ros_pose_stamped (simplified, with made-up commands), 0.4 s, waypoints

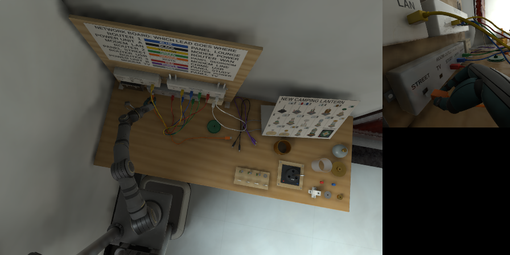R 703 125 72, 86 1 -51, 9 -99 14, 5, tips 14 28 105, 13 51 106, 6 38 52. Base. Camera 323 -166 1356, 19 2 -98, 18 -98 1
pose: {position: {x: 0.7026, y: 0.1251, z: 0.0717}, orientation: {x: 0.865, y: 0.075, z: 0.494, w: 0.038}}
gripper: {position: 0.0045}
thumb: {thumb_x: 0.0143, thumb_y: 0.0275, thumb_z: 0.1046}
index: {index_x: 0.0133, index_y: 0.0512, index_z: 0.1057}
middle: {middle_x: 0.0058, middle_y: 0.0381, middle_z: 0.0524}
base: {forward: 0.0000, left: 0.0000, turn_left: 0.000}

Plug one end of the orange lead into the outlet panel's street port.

pose: {position: {x: 0.7060, y: 0.1240, z: 0.0731}, orientation: {x: 0.866, y: 0.061, z: 0.493, w: 0.048}}
gripper: {position: 0.0000}
thumb: {thumb_x: 0.0145, thumb_y: 0.0374, thumb_z: 0.1016}
index: {index_x: 0.0148, index_y: 0.0409, index_z: 0.1025}
